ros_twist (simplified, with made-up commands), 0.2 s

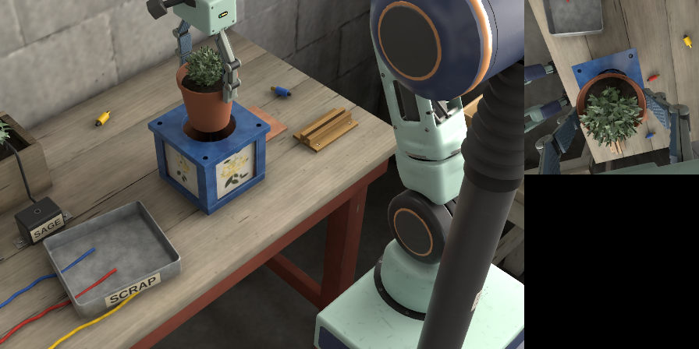R 522 -1 244, 1 0 -100, 100 -1 1, 106. Base. Camera -294 657 1025, 51 -50 -70, -69 -72 0

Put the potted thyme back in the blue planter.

twist: {linear: {x: 0.002, y: 0.001, z: -0.020}, angular: {x: 0.00, y: 0.00, z: 0.00}}
gripper: {position: 0.098}
cmd_vel: {linear: {x: 0.000, y: 0.000}, angular: {z: 0.00}}
